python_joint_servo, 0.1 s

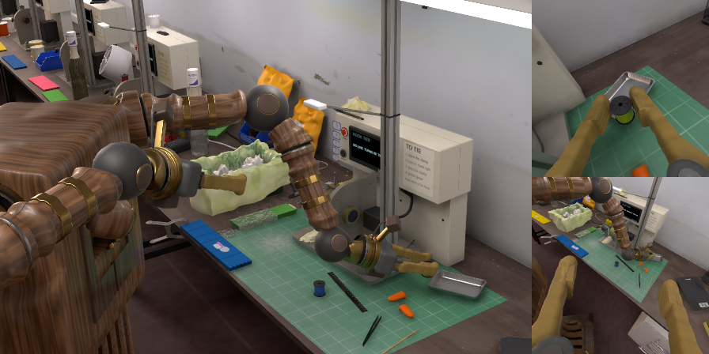R joints 131 64 75 140 122 25 1, 330 -55 433, 23 88 -41, 95 -29 -9, 100. L joints 95 25 27 82 10 59 147, 659 341 71, 87 33 -36, 36 -93 0, 24. Torso joints 323. Camera 636 -1054 881, -19 90 -40, 98 19 -6
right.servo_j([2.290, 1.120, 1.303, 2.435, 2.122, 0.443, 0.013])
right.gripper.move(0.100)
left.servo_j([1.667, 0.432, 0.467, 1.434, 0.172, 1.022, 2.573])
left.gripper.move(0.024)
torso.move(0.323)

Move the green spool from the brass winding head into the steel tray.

right.servo_j([2.290, 1.120, 1.303, 2.434, 2.122, 0.443, 0.013])
left.servo_j([1.625, 0.407, 0.476, 1.308, 0.183, 0.946, 2.559])
left.gripper.move(0.000)
